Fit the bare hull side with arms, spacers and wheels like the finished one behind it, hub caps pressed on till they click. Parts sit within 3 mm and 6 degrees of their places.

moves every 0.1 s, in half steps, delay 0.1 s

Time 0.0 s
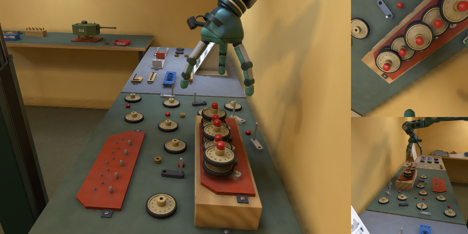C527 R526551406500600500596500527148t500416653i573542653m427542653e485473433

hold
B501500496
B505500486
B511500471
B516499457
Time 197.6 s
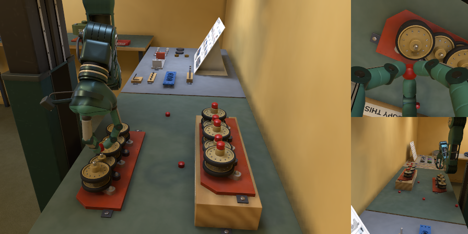C527 R453589388500600500517500599013t500486652i513507652m486508652e447568460

R482516502
R496504500
hold
hold
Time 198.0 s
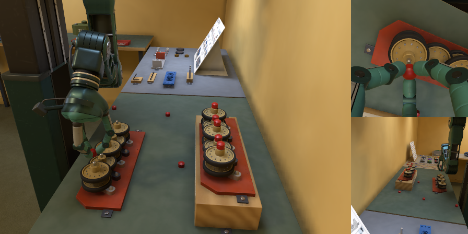C527 R451591389500600500519500598013t500486652i513507652m486508652e447567462

R501508498
R501516496
R501518498
R500518500
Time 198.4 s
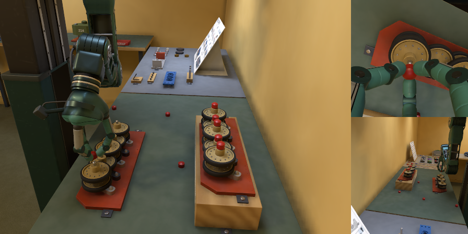C527 R451593388500600500519500598013t500486652i513507652m486508652e446567463

R500518500
R500516500
R500514500i488494494m513492493
R500512500
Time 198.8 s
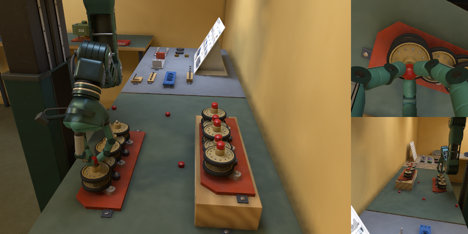C527 R451597388500600500519500598013t500486652i513507652m486508652e446567465

hold
R500502500i487494494
Rt500509496i487494493m513492492
hold
Rt500507497i490495495m510494495
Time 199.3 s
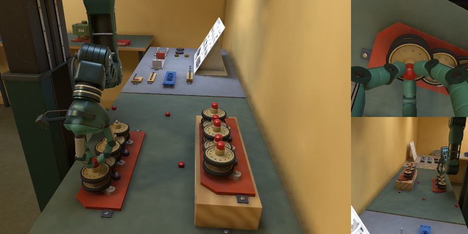C527 R451598388500600500519500598014t500486652i513507652m486508652e446567465

R500502500t500502499i497498499m504498499
Rt500499500i501500500m499500500
Rt500499500i501501500
Rt500498500i502501500m499501500
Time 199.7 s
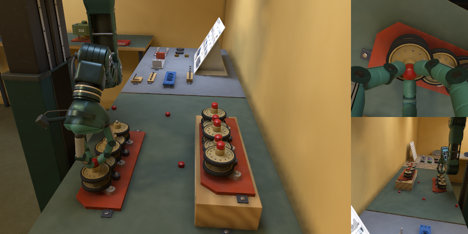C527 R451598388500600500519500598016t500484652i514508652m485509652e446567465

Rt500498500i502501500m498501500
Rt500497500i502501500m498501500
Rt500498500
Ri502501500
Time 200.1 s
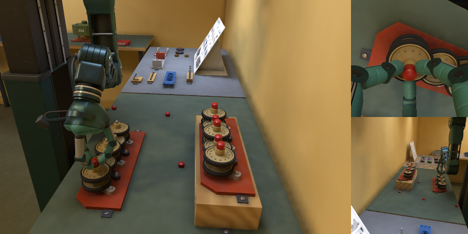C527 R451598388500600500519500598022t500481652i516509652m482510652e446567465

Rt500499500i502501500
R500498500t500499500
R502488501
R502480501t500502501i498499500m502499500
Rt500504501i496498500m504498500
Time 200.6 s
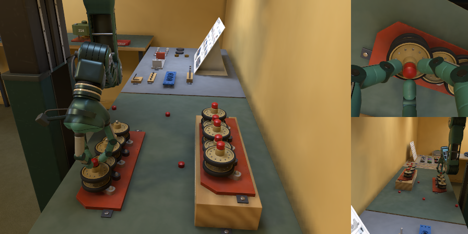C527 R451596388500600500519500598023t500481652i517510652m483510652e446567464

Rt500504500i496498500
R500502500t500506500i496497500m504498500
Rt500505500i496497500m504498500
Rt500505500i496497500m504498500
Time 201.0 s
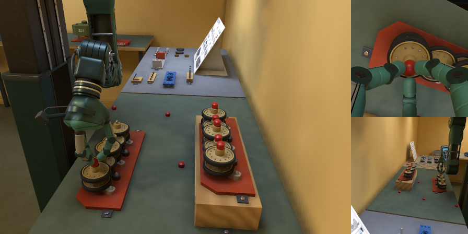C527 R451596388500600500519500598012t500487653i513507653m487507652e446567464

Rt500505500i495497500m504497500
Ri495497500m502499500
Rt500504498i495497497m505497497
R500508500t500505496i493496495m508496495
